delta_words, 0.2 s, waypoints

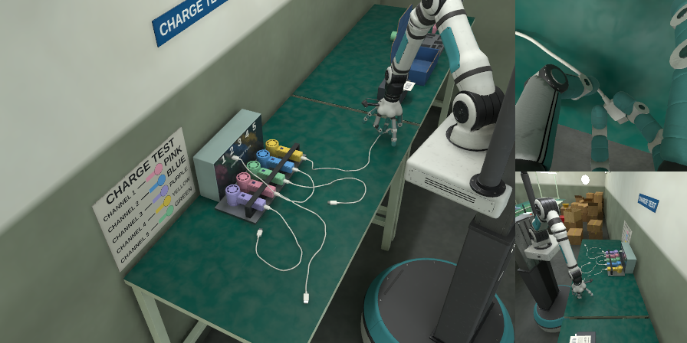R 441 1170 1573, -9 100 -5, 88 10 46, 24, tips 0 -18 144, 94 -31 143, 14 15 146, -14 16 146, -93 -30 143. Base. Camera 1218, -5 65 76, 100 7 0

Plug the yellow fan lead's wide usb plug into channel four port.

R left 3 up 12 near 6 ccw 3 close 15t500500500i500500500m496499499r504499499l500500500 B500500500
